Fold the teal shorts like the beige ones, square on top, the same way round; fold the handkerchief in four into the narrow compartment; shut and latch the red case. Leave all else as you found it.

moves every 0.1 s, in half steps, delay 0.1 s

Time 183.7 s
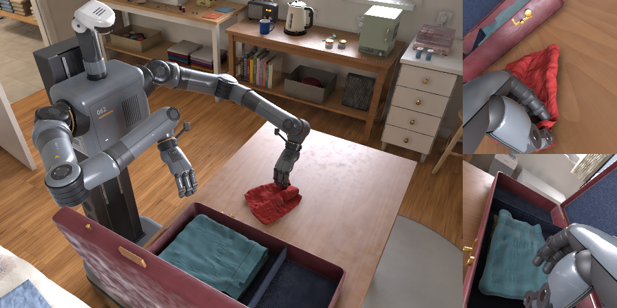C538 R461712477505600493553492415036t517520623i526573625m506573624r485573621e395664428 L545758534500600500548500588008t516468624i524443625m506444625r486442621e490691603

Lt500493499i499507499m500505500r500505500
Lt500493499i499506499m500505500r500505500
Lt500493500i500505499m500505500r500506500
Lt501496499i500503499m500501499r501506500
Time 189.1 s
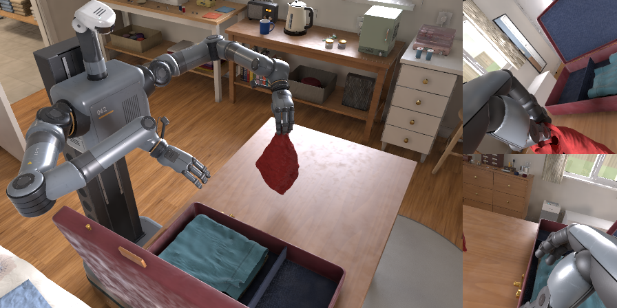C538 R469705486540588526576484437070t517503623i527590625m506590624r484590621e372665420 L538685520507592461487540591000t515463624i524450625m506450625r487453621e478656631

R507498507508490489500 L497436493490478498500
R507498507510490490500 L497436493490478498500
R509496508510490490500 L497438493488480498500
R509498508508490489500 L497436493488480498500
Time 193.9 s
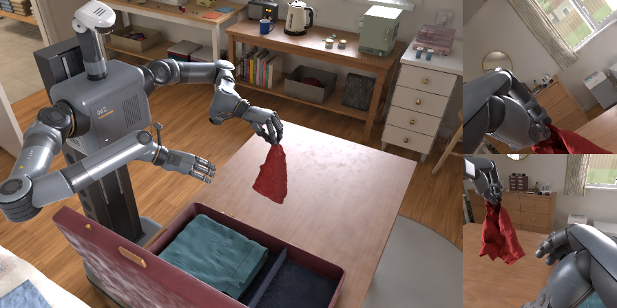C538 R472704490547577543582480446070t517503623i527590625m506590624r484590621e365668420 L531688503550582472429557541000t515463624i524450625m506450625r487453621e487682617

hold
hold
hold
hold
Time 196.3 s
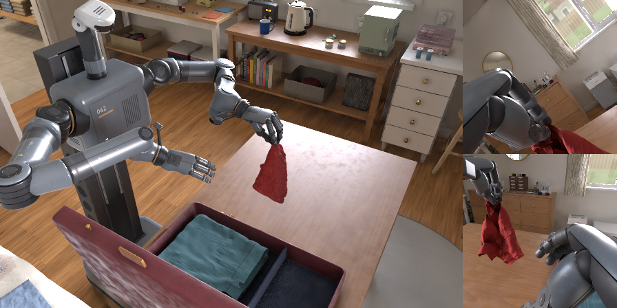C538 R472704490547577543582480447070t517503623i527590625m506590624r484590621e368654420 L531688504550582472429557541000t515463624i524450625m506450625r487453621e487681617

R502498500500500500500e513442509
Re516444513
R500498502e515444515
R500498502500500500500e515446517
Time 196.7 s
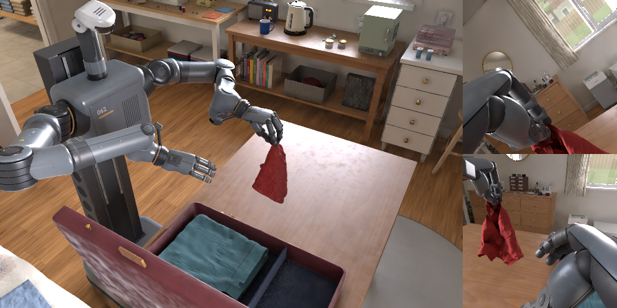C538 R472704490547577543582480447070t517503623i527590625m506590624r484590621e371642423 L531688504550582472429557541000t515463624i524450625m506450625r487453621e487681617

R504500503502500498500t500503500i500497500m500497500r500497500e515458515 L500494500500498500500
R509504506503504496500t500506500i500498500m500499500 L498484500500494502500
R517506507505508495500t500502500i500500499m500499500r500499500 L496472497502490502500
R526508513509512494500t500501500i500499500m500499500r500499500 L495460493501486504500
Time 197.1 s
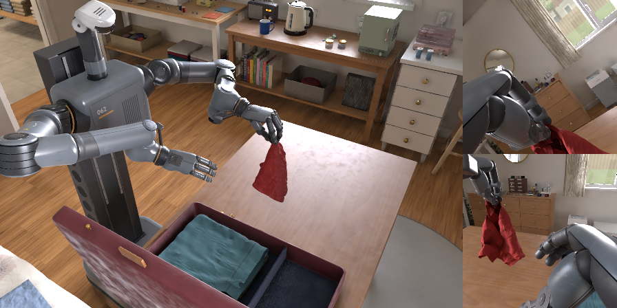C538 R474705491549576543581479445065t517507623i527588625m506588625r484588621e374637425 L531685504550582473428557539000t515463624i524450625m506450625r487453621e488681616

R531510517510514492500 L496454491501482504500
R531512519510514490500 L495452493503480505500
R529510516512514490500 L495456495503480505500
R527510516512514490500 L495460493501482504500
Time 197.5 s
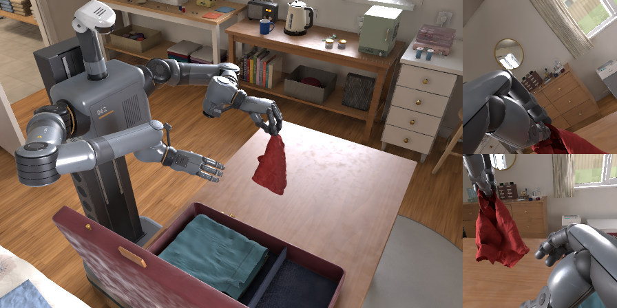C538 R481707495559568544572479434064t517507623i527587625m506587625r484587621e385647425 L530675502550585482420553529000t515463624i524450625m506450625r487453621e493679603

R524510511510514492500e540530512 L495466493501484504500
R519508508510512492500e531514510 L495476495502488502500
R513508515509508494500e547456532 L496484497502492502500
R513508515509508494500e573384574 L496486497500492500500
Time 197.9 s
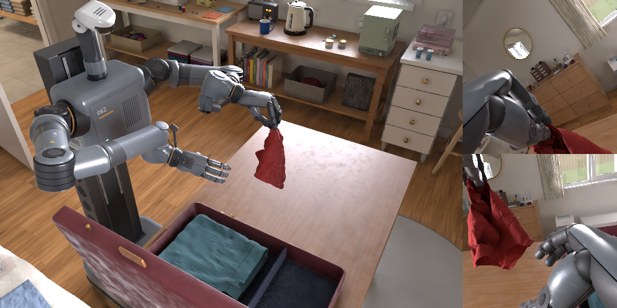C538 R486709497566561544565481427064t517507623i527587625m506587625r484587621e394647429 L529669501550586488417551522000t515463624i524450625m506450625r487453621e496678595

R517506507509510494500e583356615 L496482499500492500500
R520504502510514492500e568400606 L498480500500492502500
R520506502510516492500e549462571 L497482495500492502500
R518510504512514492500e538500542 L494482491500492502500
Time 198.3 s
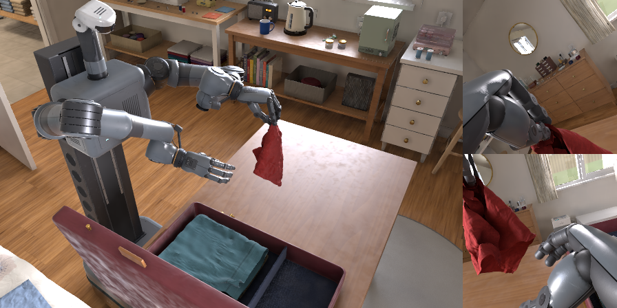C538 R491710499574553542558482420064t517507623i527587625m506587625r484587621e409626449 L529665501550586491415550516000t514463624i524450625m506450625r487453621e497676590

R518510504514514493500e533514529 L494482491502490502500
R519508506514514491500e530520522 L497482493502490502500
R519510508512514490500e529524520 L497484495500490500500
R519510508512514492500e525526517 L496484497500490500500
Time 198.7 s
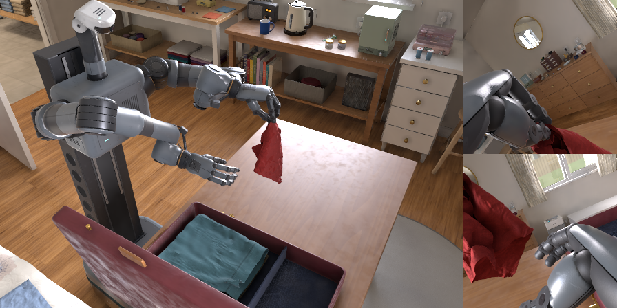C538 R495712499581544538548487413064t517507623i527587625m506587625r484587621e416630454 L528662500549587495414549510000t514463624i524450625m506450625r487453621e498673584

R518510504512514492500e524520521 L495486495500492502500
R516508501512514490500e522520521 L495486493500492502500e502482480
R514508503512512490500e522518523 L493488493500490502500e504462491
R514508503514512491500e521512529 L495490495500490502500e504442503
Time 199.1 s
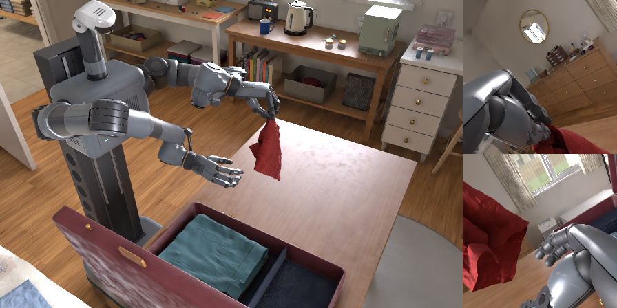C538 R499713500587535534538493408064t517507623i527587625m506587625r484587621e421635459 L527659498548588498412548504000t514463624i524450625m506450625r487453621e499669580

R512508500514514493500e521506537 L497492495500492502500e503436507
R510508500512514492500e519506537 L496494497502492502500e499440506
R508506500510510492500e514506529 L498496498500492500500e500452500
R504504499507508495500e510504520 L498498498500494500500e498468502
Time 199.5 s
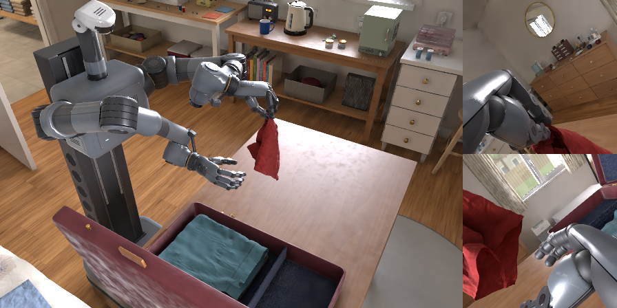C538 R502715500592526528530499405064t517507623i527587625m506587625r484587621e425636466 L526658498547588502412547498000t514463624i524450625m506450625r487453621e499656581

R502502498 Le498482500
hold
hold
hold
